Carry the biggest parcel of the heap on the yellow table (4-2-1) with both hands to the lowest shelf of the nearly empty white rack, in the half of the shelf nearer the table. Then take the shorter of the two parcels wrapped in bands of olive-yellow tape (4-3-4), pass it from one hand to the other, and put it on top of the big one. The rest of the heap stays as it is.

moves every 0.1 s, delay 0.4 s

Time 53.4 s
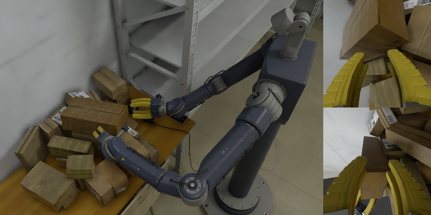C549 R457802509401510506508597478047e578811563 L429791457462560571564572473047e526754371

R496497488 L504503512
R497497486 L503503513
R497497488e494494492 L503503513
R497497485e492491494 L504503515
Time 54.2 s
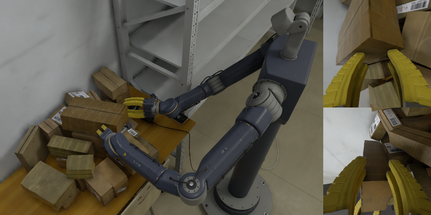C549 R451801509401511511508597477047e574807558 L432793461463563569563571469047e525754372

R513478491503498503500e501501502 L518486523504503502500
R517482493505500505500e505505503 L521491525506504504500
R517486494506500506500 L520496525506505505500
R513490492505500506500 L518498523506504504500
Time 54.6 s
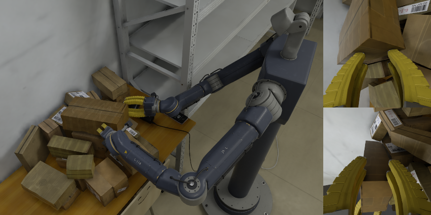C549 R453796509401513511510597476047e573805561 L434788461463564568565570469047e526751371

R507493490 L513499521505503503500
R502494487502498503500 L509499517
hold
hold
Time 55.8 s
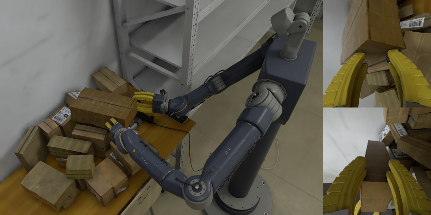C549 R465793514402501520497599483046e580813563 L443787467463555575554579469047e531750366

R540510492506507513500e522516492 L540509527506511512500
R540513492506507513500e523516490 L542512527506511512500
R541516493506508513500e525515489 L545515526506511511500
R541518494506507512500 L546517525506510510500
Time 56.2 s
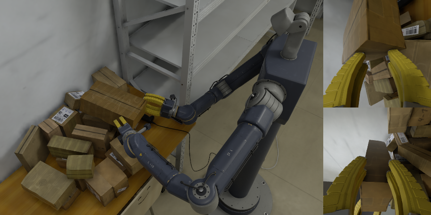C549 R479797516406484530480597490046e591821562 L453789471464544582536588468047e535750363

R540519495506507512500 L548518525506510510500
R541519496506507512500 L551518524506509509500
R541519495506506512500 L552519521507508509500
R541518494506505512500 L555519519507507509500
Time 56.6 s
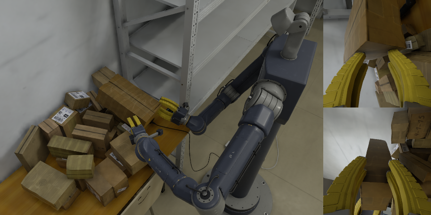C549 R498805517415467540463593498046e603829560 L467794477468535588516593468047e540754360

R540517493507504512500e520507493 L557519515508506509500
R540514491508503512500e517506494 L559517510509505509500
R539512490508502512500e516505495 L560516506509503509500
R538510488508500513500 L561514502509501509500
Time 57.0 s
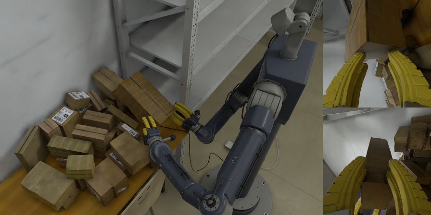C549 R517815519425452546449586506046e617835558 L484801482472527592497596472047e550767358

R535508487508498513500 L560512499509500509500
R532506487507496513500 L559510497508498509500
R530504487506495513500 L559508496507496509500
R529502487505494513500 L559506496507495509500
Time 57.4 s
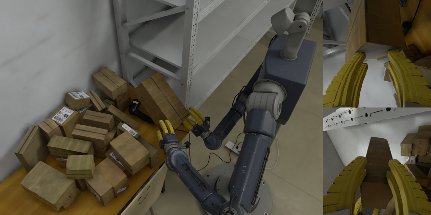C549 R535824519435437543436575514046e627838557 L504806481471515595480596479047e574786358

R528500488505493513500 L558505497507494509500
R529498489505492512500 L558504500506494509500e597516541
R530497492504493512500 L558502504505494508500
R532495496503494512500 L557501509505496508500
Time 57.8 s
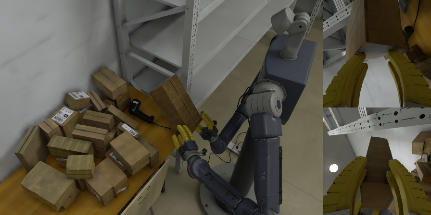C549 R550828517444425534423563513046e634839558 L525809475464503593465592483047e612800364

R534494502503497512500 L555500517505498508500
R535493513504500510500 L549502530506501507500
R534494522505504508500e518499524 L541504541506505505500
R532496529506507506500e520498529 L532508549507508502500
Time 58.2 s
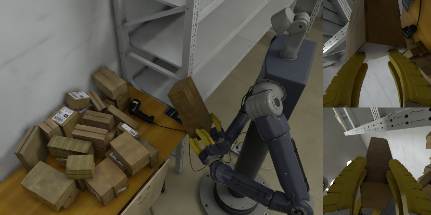C549 R563830517452416525414551506046e640840561 L546810472455494589454587483047e649802381

R531497531507509503500 L526512552508510499500
R531499531507511500500 L523517553508512496500
R532502530507512497500 L522521552508513493500
R533504526507513494500 L522525550508514491500
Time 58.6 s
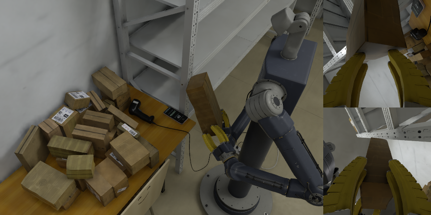C549 R578831529461410521410542511046e650840572 L561812483458485589446583488047e664804396

R535505524506514492500 L523527550508515488500
R535506519505514491500e535490516 L524527547506515487500
R535507515504513490500e534490512 L526526544505515486500
R533507512503513489500e533490508 L527526542504514486500
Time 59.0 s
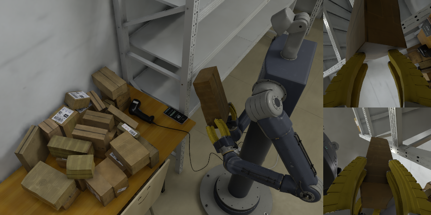C549 R592834544458411519415546528046e665837585 L568820500469479593451587503047e658812402

R532506511502513489500 L527526542504514486500
R530507511502512489500 L528525542503514486500
R527507512502512488500 L528525543503513485500
R519509515501510487500 L524526545502511484500
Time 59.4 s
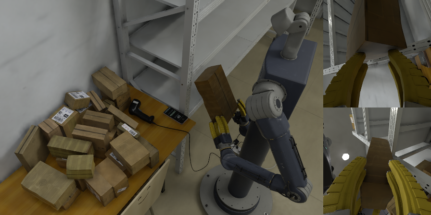C549 R608838554447418523431557544047e682832592 L575831514482478596469594515047e649819404

R510510519500508486500 L519528546501509484500
R499510523500504485500 L514528546501506483500
R491510527499501485500 L510527545500503482500
R482508531498498485500e493484539 L507523544499499482500
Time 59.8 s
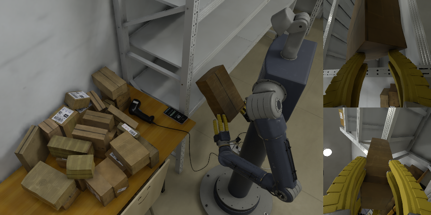C549 R621842561437429531451568555047e696826594 L581843527493479598491598520047e640826409

R476506533498495485500 L503518545499496483500
R470502535499493486500 L499511545500494484500
R465500536499492487500 L495505545500493485500
R462497535498492488500 L492498544499493487500
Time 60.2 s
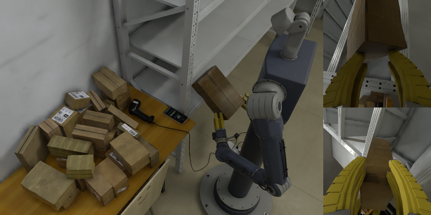C549 R620847574423447535470579554047e699819606 L581856541492484598515597517047e634832420

R461496534497492489500e480472543 L490493543499493488500
R462494532497491490500 L489489543498492489500
R462493532496491490500 L489486544498492490500
R463493531496491491500 L489483544498492492500
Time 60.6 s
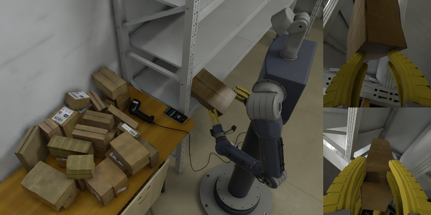C549 R609847591411465530482586548047e695807625 L576863554481491598534593515047e634835431

R464493530496491493500 L489481544498492494500
R467494528496490495500 L490480543498492495500
R470495525495490495500e485476521 L491479542499492496500
R472498523495491496500 L492480541498493497500
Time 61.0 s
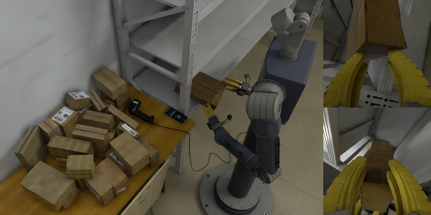C549 R595844607404481522491591541047e689793641 L568862566470502595547587513047e628837438

R473500523494491497500 L493481542497493498500e464505532
R473503524492491497500 L491482543496494498500e469503539
R473506527491492497500 L492482545494494498500e474501546
R472511527488493497500 L488484547491495498500e468498551
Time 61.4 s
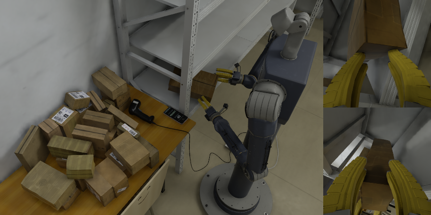C549 R583841622401490513495594534047e684782650 L562859577460511591553584513047e610841441

R473516527486494496500 L487487548489496497500
R476522524485495495500 L487492546489498496500
R478525518485496496500 L489498542489498496500
R483527508488497497500 L493504534492499497500
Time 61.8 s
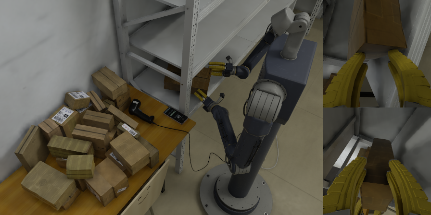C549 R573843637400497506498597522047e680776654 L557857590454525585556582507047e593841453

R488527498492498499500 L497510526496499498500
R493524488 L500514518
R496519483 L503512514
R496512481 L504507513
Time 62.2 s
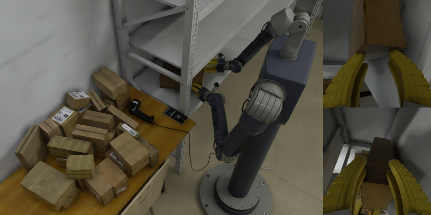C549 R566852651400504503505600505047e673778655 L551858601454543578561579493047e581838469

R495507482497498497506 L503501513
hold
hold
hold
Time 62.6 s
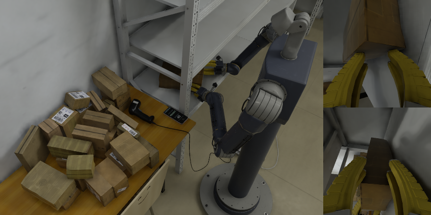C549 R566859653400502504502600504048e670784652 L551863603454544577561579491046e581837471

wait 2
R496504490497497497510 L502498506503498498507
R497503498497497497504 L501498499
R499501506 L499496492
R501497512 L498495486
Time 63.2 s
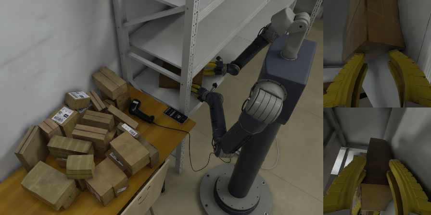C549 R566859653400502504503600504048e670784652 L551863603455545577561579490046e580837471

R503496510 L499498485501500502500
R505497502 L502499488500501506500
R507498497501500499500 L504500490499502509500
R507497496502500500500 L505500489499503510500
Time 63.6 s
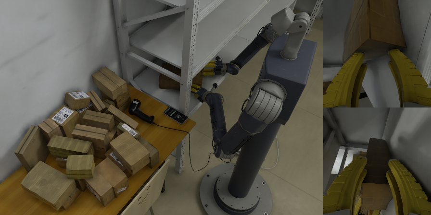C549 R565859654400504501504600502055e670783653 L551862600454543578561579492054e581838467

R506497495502499500500 L505499488499503511500
R507497494 L506499487499503512500
R508497494502499500500 L507499487499504512500e510503484
R508497494 L507499486499504513500e509502483
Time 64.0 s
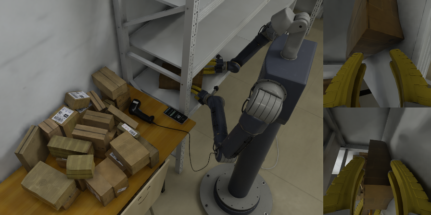C549 R567858655400506501506600502054e672781653 L552862595452540578554584490055e582839462

R508496494502499501500 L508499484499505514500e507502480
R509496493502499501500 L508499482499505515500
R510496491503499501500 L509498480499506517500
R511495490503500501500 L510498477498507519500
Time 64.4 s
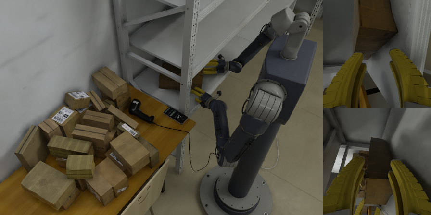C549 R570857653400505500505600505054e674780654 L554861590451533580539591486055e585840455

R511495489503500501500e506494502 L511498475498508520500
R511495488503499501500 L512499474499509520500
R509496488503499501500 L513499473499510520500
R507497487503500501500 L514499472498510520500
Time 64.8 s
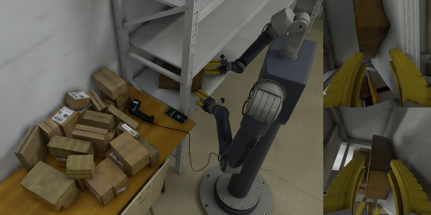C549 R574855650400504499504600509054e677778654 L558860582450524584516597482055e587840445

R505497487504500501500 L514498472498511520500
R504497487504500501500 L514499472498511519500
R503499487503500501500 L512499472498512519500
R502499486503500501500 L513499472498512519500
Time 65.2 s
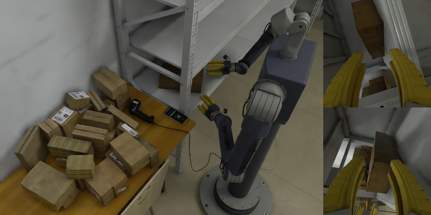C549 R578853645400503499503599513054e679776654 L563860572457513589486597479055e587839432

R500500486504500502500 L512499472497512519500
R499500487504500502500 L512499472497513519500
R499500486504500501500 L511500472497513519500
R499500487503500501500 L510500472497513518500
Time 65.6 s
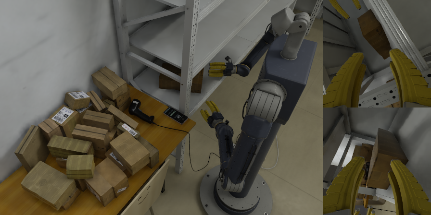C549 R580853639400502500502598518054e681777654 L569859560469506595456588480055e581835418

R499500487503500501500 L510500472497513518500
R498500487504500501500 L507501473497513518500
R498500487504500501500 L505501473497513518500
R498501487504500502500 L503501474496513518500
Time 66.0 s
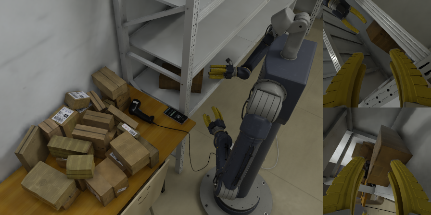C549 R580852634400500500500597523054e681779652 L574859548484505599432572486055e570828408

R498501487504500502500 L501502474496513519500
R497501487503501501500 L499502474496512519500
R497500487503501501500 L497503474495512519500
R497500487504500501500 L497503475495512518500
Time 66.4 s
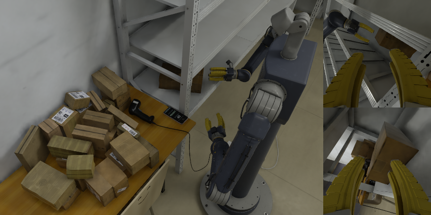C549 R579853629400498500498596528054e680782651 L577860537501508600414551496055e558819399

R498501488504499501500 L495503475494512518500
R498501487504500500500 L494502475494512519500
R497501487504500501500 L493502474494512519500
R497501487504500501500e494505498 L492502474494512518500
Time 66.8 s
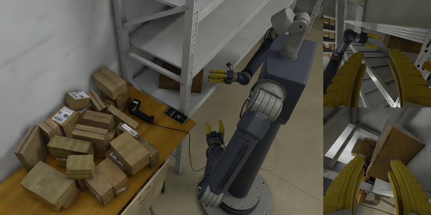C549 R578853623400496501497594533054e680785650 L577861526514518597404527509055e548810393

R497501487504499501500 L491503473493512518500
R497500487504499501500 L490502473493511518500
R497500487504500501500 L488502472493511518500
R497500487504500500500 L487501470492511518500
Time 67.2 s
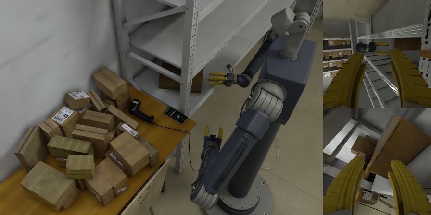C549 R577853618400495500496592539054e678788648 L574862515523531592403502524055e541799387

R496501486504499500500 L485499467491511518500
R497501485504499501500 L484498465490510517500
R497500484505499501500 L480497461489509518500
R496500483505499501500 L479495458489509518500e499464478
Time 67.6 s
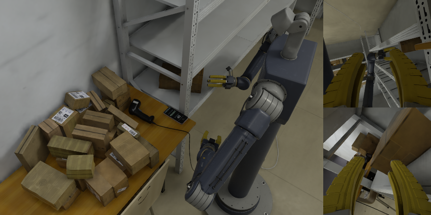C549 R576853612400494500494590544054e677790647 L570863504527547584410481540055e535788382

R496500483506499501500 L476492453489508517500
R496501482506499501500 L473490450488507517500
R496500482506499501500 L471488447488506517500
R495500481506498501500 L470486444488506517500
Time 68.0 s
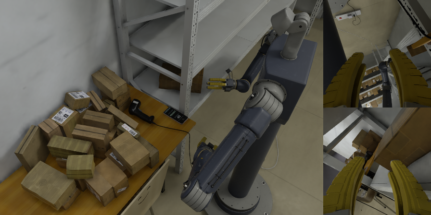C549 R575853606400493498493586550054e675793646 L563862488523565572424466555055e532774374

R495499481506498501500 L469485444488505516500
R494499482506498501500 L468483445488504516500
R494500483506498501500 L467481446489503516500
R494499483506498501500 L466479447489503516540
